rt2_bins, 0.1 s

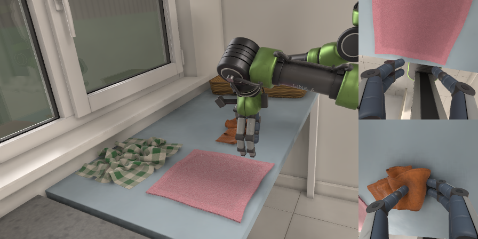R 509 -219 804, 9 25 -96, -33 -91 -27, 37, tips 0 -29 146, 12 25 147, -12 26 146. L 352 149 897, 0 0 -100, 8 -100 0, 56, tips 0 37 146, 12 -36 146, -12 -36 147. Base. Camera 126 782 1231, 53 -77 -35, -84 -53 -12

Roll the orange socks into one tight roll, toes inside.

0 128 128 128 128 128 128 187 128 127 128 128 127 128 128 127 128 128 128 128 128 128 128 142 128 128 128 128 128 128 128 128 128 128 128 128
